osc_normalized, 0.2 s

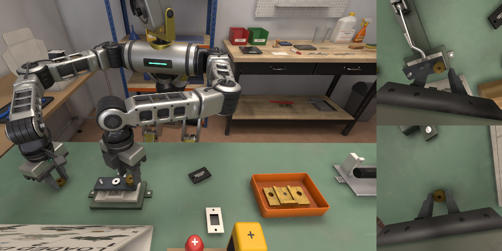R 529 -215 880, 0 0 -100, 100 -2 0, 28. L 517 36 955, 0 0 -100, 35 94 0, 46. Base. Camera 811 259 1384, -78 -15 -60, -19 98 0

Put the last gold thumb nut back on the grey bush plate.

[0.001, 0.000, 0.062, 0.000, 0.000, 0.000, 1.00, -0.036, 0.066, 0.142, -0.041, -0.082, 0.090, -0.48, 0.000, 0.000, 0.000]
